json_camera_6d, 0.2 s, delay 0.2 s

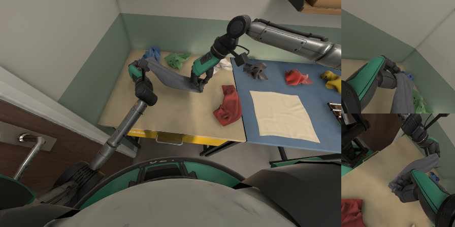R 139 -128 500, 24 44 86, -97 17 19, 0, tips 15 45 122, 20 60 126, 4 58 125, -13 52 122, -28 54 109. L -119 -235 534, 32 -68 66, 94 30 -15, 0, tips 15 -42 123, 21 -58 125, 3 -57 125, -13 -51 122, -28 -54 109. Base. Head -8 57. Camera 1322, 1 -47 -88
{"right": {"position": [0.139, -0.128, 0.500], "rotation": [0.062, 0.882, -0.467, -0.968, 0.167, 0.188], "gripper": 0.000, "thumb": [0.015, 0.045, 0.122], "index": [0.020, 0.060, 0.126], "middle": [0.004, 0.058, 0.125], "ring": [-0.013, 0.052, 0.122], "little": [-0.028, 0.054, 0.109]}, "left": {"position": [-0.119, -0.235, 0.534], "rotation": [0.097, -0.670, -0.736, 0.944, 0.297, -0.146], "gripper": 0.000, "thumb": [0.015, -0.042, 0.123], "index": [0.021, -0.058, 0.125], "middle": [0.003, -0.057, 0.125], "ring": [-0.013, -0.051, 0.122], "little": [-0.028, -0.054, 0.109]}, "base": [0.000, 0.000, 0.000], "head": [-0.132, 1.001]}

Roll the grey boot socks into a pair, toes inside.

{"right": {"position": [0.140, -0.129, 0.500], "rotation": [0.060, 0.882, -0.467, -0.968, 0.166, 0.189], "gripper": 0.000, "thumb": [0.019, 0.067, 0.111], "index": [0.020, 0.042, 0.118], "middle": [0.005, 0.050, 0.121], "ring": [-0.013, 0.052, 0.122], "little": [-0.028, 0.054, 0.109]}, "left": {"position": [-0.116, -0.231, 0.537], "rotation": [0.131, -0.672, -0.729, 0.931, 0.336, -0.142], "gripper": 0.000, "thumb": [0.019, -0.068, 0.109], "index": [0.020, -0.041, 0.118], "middle": [0.005, -0.049, 0.122], "ring": [-0.013, -0.051, 0.122], "little": [-0.028, -0.054, 0.109]}, "base": [0.000, 0.000, 0.000], "head": [-0.132, 1.001]}
